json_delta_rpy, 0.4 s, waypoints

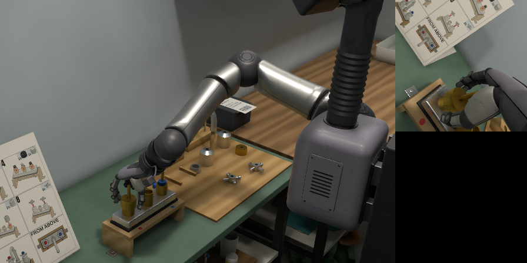R 482 118 123, 0 0 -100, 100 4 0, 47, tips 13 9 104, 20 70 106, 6 69 105, -8 34 56. Base. Camera -210 1127 928, 41 -79 -45, -87 -49 7

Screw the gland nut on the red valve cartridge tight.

{"arm": {"position": {"x": -0.1, "y": -1.1, "z": 1.2}, "rotation": {"roll": 0.0, "pitch": -0.8, "yaw": 36.3}, "grip": 0.40, "thumb": {"thumb_x": 0.1, "thumb_y": 7.5, "thumb_z": 0.0}, "index": {"index_x": 0.0, "index_y": -9.4, "index_z": 0.0}, "middle": {"middle_x": 0.0, "middle_y": -7.5, "middle_z": 0.0}, "ring": {"ring_x": 0.0, "ring_y": 0.0, "ring_z": 0.1}}, "base": {"forward": -0.2, "left": 0.1, "turn_left": 0.0}}
